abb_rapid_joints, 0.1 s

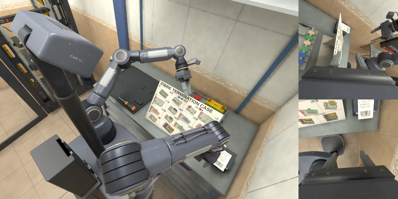R joints 33 -21 9 120 -16 72 -21, 241 -359 248, 1 0 -100, -1 -100 0, 74. L joints -6 58 52 54 -11 82 -30, 488 -135 315, -35 -66 -67, -86 -5 50, 46. Torso joints 575. Base. Camera -79 -349 902, 49 43 -76, 68 -73 2
T_ROB_R: MoveAbsJ [33.5,-20.8,8.5,119.7,-15.5,72.2,-20.9], vmax, fine, tool0;
T_ROB_R: g_MoveTo 73.8;
T_ROB_L: MoveAbsJ [-5.7,58.4,52.2,54.2,-10.9,81.8,-30.0], vmax, fine, tool0;
T_ROB_L: g_MoveTo 46.2;
Set_torso [574.8];
Set_base [0.0,0.0,0.0];

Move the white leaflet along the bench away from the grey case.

T_ROB_L: MoveAbsJ [2.4,50.0,55.1,69.9,-7.4,76.4,-29.3], vmax, fine, tool0;
